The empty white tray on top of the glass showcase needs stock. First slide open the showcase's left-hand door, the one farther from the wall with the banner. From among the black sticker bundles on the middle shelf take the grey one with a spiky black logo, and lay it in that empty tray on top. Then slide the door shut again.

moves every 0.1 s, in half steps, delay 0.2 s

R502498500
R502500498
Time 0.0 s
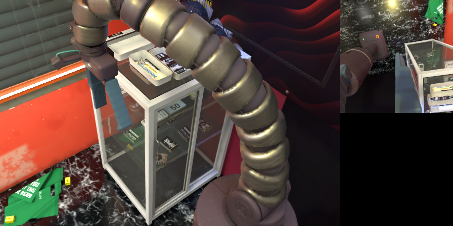C545 R455670425500600500437500578116e505589396

R502512498e500516500
R504528497e500534500
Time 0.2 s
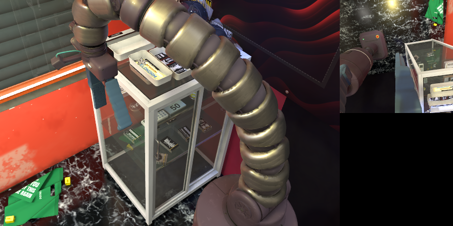C545 R455670425500600500437500578116e505589396

R504542499e500544500
R502550500e498546500
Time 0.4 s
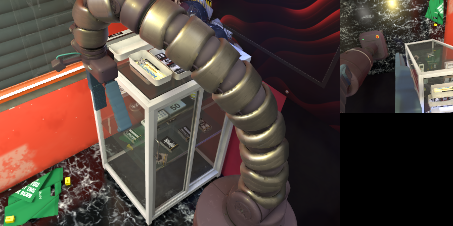C545 R455674425500600500437500578116e505592396

R502546498e498544500
R502538500e500542500
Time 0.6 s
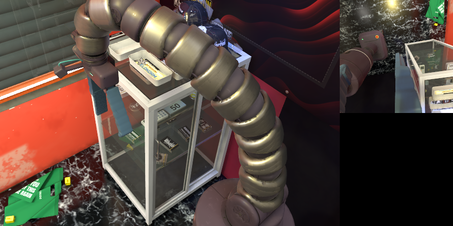C545 R455678425500600500437500578116e505595396

R502536500e500540502
R502538500e500542502
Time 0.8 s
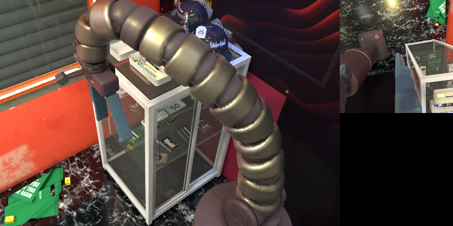C545 R455684425500600500437500578116e505602396

R502538500e500544500
R502534498e500542500
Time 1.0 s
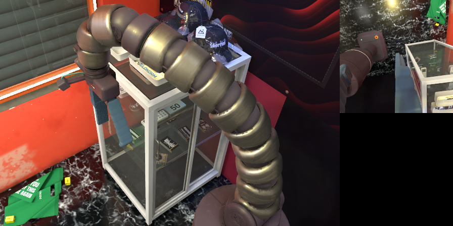C545 R455688425500600500437500578116e505604396

R502526498e501538504
Re501522504
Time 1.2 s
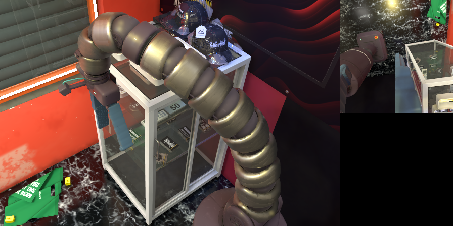C545 R455693425500600500437500578116e505611396

hold
hold
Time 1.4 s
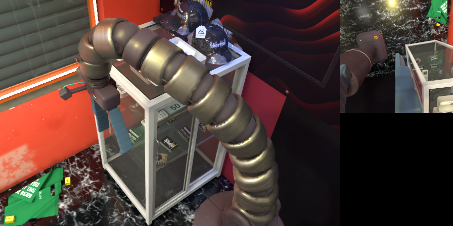C545 R455695425500600500437500578116e505614396

hold
hold
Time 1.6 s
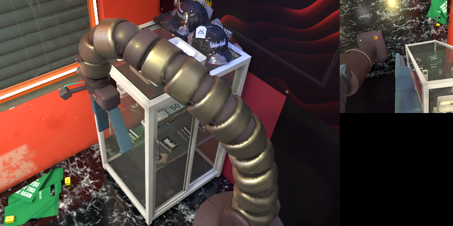C545 R455695425500600500437500578116e505613396

R518510511495498505500
R535522529487496510492
R552536546481496517500
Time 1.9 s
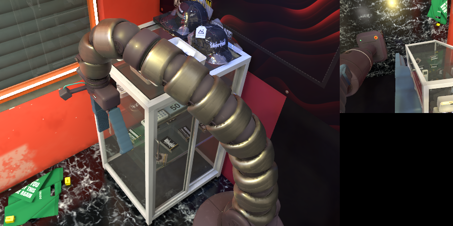C545 R455695425499600500437500578116e507613397

R564546554475496522492
R573554561474496529500
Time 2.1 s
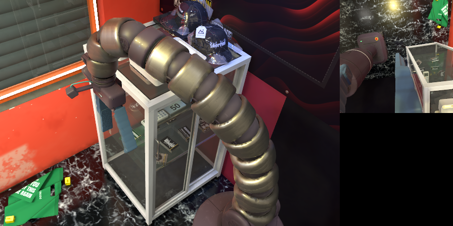C545 R459697428496600496436501577111e509612399

R571554561477498532494
R571558561479504534500
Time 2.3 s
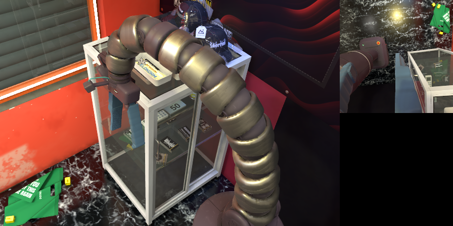C545 R467704436486597483435504576103e523613414

R567558562482510535493
R563560565486514537500
